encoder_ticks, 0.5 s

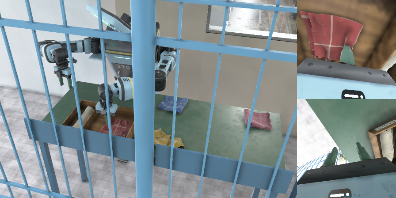R joints 127 61 -77 114 100 -105 -110, 454 -301 139, 0 1 -100, 25 97 1, 58. L joints 121 7 -88 62 89 -92 55, 607 26 40, 0 0 -100, 0 -100 0, 0. Torso joints 344. Base. Camera 1873 616 1170, -79 -22 -58, -27 96 0
3496,2739,1172,3349,3189,856,796,58,3430,2127,1050,2758,3062,1001,2676,0,344,0,0,2048

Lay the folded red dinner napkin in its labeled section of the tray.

3497,2738,1171,3348,3189,856,796,58,3424,2129,1025,2761,3069,1027,2677,0,344,0,0,2048
